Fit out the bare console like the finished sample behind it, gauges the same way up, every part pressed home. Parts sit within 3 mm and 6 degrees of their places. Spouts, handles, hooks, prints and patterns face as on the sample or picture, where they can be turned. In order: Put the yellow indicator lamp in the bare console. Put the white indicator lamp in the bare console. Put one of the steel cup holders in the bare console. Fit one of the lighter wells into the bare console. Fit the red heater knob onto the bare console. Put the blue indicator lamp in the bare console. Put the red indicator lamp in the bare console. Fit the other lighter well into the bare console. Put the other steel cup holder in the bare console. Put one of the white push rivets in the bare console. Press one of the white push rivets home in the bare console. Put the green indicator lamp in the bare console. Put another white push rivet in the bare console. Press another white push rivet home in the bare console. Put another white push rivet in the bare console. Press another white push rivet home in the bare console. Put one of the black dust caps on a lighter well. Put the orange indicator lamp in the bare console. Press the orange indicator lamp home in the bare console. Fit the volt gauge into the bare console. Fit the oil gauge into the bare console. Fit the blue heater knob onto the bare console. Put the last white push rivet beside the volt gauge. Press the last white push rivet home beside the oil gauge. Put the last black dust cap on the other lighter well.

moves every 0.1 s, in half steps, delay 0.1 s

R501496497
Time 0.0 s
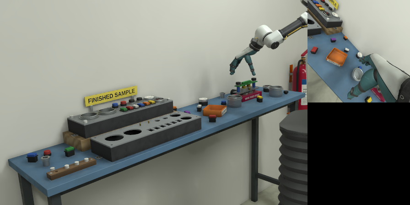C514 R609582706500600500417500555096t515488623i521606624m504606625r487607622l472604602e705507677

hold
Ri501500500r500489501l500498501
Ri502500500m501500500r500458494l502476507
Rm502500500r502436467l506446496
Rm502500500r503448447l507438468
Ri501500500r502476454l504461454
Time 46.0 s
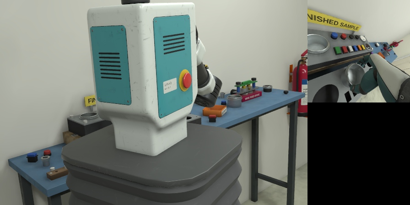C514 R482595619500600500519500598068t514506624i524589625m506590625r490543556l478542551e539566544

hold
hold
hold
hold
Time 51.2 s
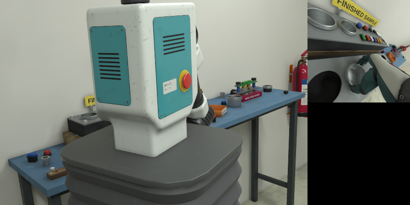C514 R470614601500600500507500600068t513506624i524588625m506590625r490543556l478542551e529585525

R501496497t501509500i499496500m500496500
Rt500499500i500501500m500501500
Rt500497500i500504500m500504500
Rt500496500i500505500m500506500
Rt501492500i499508500m500508500r500498503l500499501
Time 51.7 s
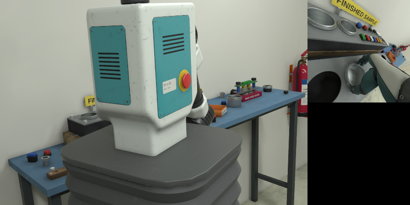C514 R470614601500600500507500600074t513503624i525591625m507592625r490543556l478542551e529585526

Rt501495500i499505500m500503500r501497504l501498505
R499492498t501498500i499501500m500499500r500498506l500499504
R499480498i500498500l500499503
R497466495500498500500t501502500r500500503l500500502
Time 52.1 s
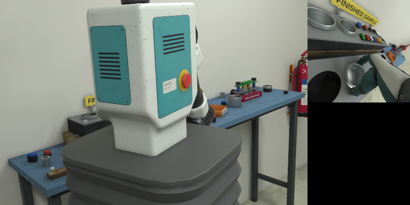C514 R470613601500600500508500600084t514497624i524596625m507596625r490540561l478540555e529584526

R492456484500494500500i500499500r500500502
R485456469500488500500t501506500i500494500m500494500r500500504l501499504
R470470446500476500500t500513500i500488500m500488500
R456484428500466500500t500513500i500488500m500488500
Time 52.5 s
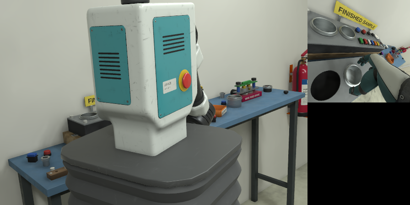C514 R468605596500600500500500600075t515501624i524592625m507592625r490540565l478539558e530585526

R447496425500462500500t500512500i500488500m500488500
R442502428500462500500t500499500i500498500m500497500
R437504436500462500500t501512499i499494499m499494499r500500499l500501499
R433506441500462500500t500503500i500495500m500496500r500500499l500501500
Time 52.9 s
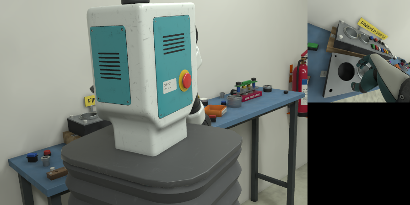C514 R456605580500600500472500596053t515512624i524580626m507580625r490540566l479539560e520593513

R428508447500462500500t500504500i500495500r501500500
R424508452500462500500t500505500i500497500m500498500r501500500
R420508457500460500500t501523495i499489498m500490497r500500498l501500498
R416508462500460500500t500506500i500497500m500497500r499500500l500499500
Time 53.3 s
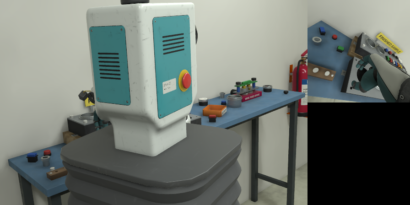C514 R440607569500600500446500584040t515520624i523575625m506575625r491540566l478540560e504596501

R411508469500462500500t500495501i500502501m500501501
R407508474498464501500i501506501
R402510478498462501500r500500501
R398510483500462500500
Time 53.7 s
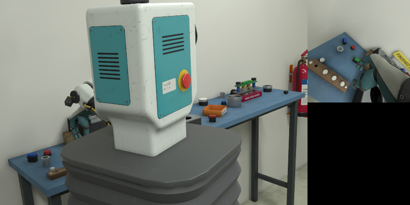C514 R420609563500600500424501565039t515520625i524574625m506574625r490540566l478539560e487593497

R395512489501464502500
R399518494501466502500
R412522497501470502500
R431524500501476502500
